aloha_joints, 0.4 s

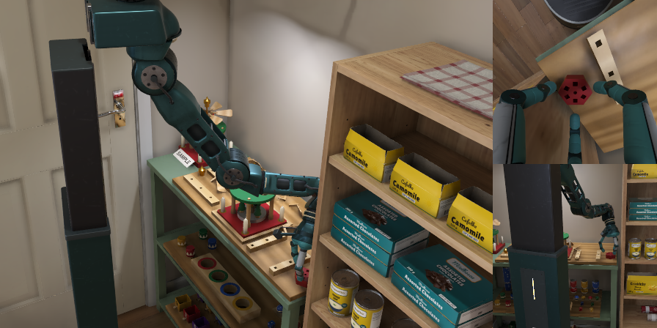R joints 12 29 54 -34 -104 -60, 472 -146 66, 0 0 -100, 70 72 0, 68, tips 0 -42 153, 37 21 153, -37 21 153. Torso joints 792. Base. Camera -140 -1405 1193, 27 82 -50, 96 -29 4
[0.213, 0.504, 0.942, -0.594, -1.815, -1.050, 0.46, 0.000, -0.042, 0.153, 0.037, 0.021, 0.153, -0.037, 0.021, 0.153, 0.792, 0.000, 0.000, 0.000]

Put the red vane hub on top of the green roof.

[0.210, 0.537, 0.808, -0.585, -1.730, -0.993, 0.43, 0.000, -0.039, 0.153, 0.034, 0.020, 0.153, -0.034, 0.020, 0.153, 0.792, 0.000, 0.000, 0.000]
